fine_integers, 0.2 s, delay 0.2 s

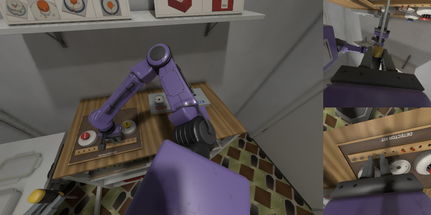R 426 -181 74, 0 0 -100, 76 65 0, 20. L 396 81 194, 0 -100 -6, 100 0 0, 29. Base. Head -62 49. Camera 86 -69 647, 30 -58 -76, -89 -46 0
42610,-18104,7392,13125,28527,16,2000,39598,8079,19359,12460,12561,-11807,2859,0,0,0,-10906,8561

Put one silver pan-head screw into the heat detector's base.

42730,-18130,6384,13117,28522,27,2000,39601,8069,19378,12457,12557,-11808,4,1,2,1,-10904,8562
